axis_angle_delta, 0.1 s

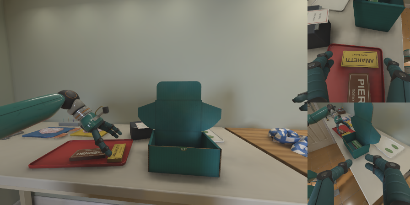R 457 -322 233, 43 74 -52, 86 -50 0, 30, tips 0 -24 146, 12 23 147, -12 23 147. L 589 212 55, 18 -64 -75, -98 -21 -6, 123, tips 0 71 146, 12 -70 146, -12 -69 147. Base. Camera 200 8 255, 99 9 -9, 9 -100 0

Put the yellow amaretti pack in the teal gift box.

right position: 0.0 0.0 0.0; gripper: 3.0; thumb: 0.0 0.0 0.0; index: 0.0 0.0 0.0; middle: 0.0 0.0 0.0
left position: 0.4 -1.3 -1.8; rotation: 0.97 0.08 0.21 0.3; thumb: 0.0 0.0 0.0; index: 0.0 0.0 0.0; middle: 0.0 0.0 0.0
base: 0.0 0.0 0.0
